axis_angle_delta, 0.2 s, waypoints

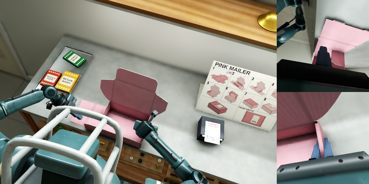R 480 -115 43, 50 -1 -87, -3 -100 0, 9. L 404 226 63, -1 -64 -77, 100 0 -2, 0. Base. Camera -66 -159 1186, 54 11 -84, 31 -95 7

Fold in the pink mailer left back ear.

right position: 0.0 0.0 0.0; gripper: 0.0
left position: -3.8 -0.2 -0.5; rotation: 0.06 -0.39 -0.92 2.8
base: 0.0 0.0 0.0
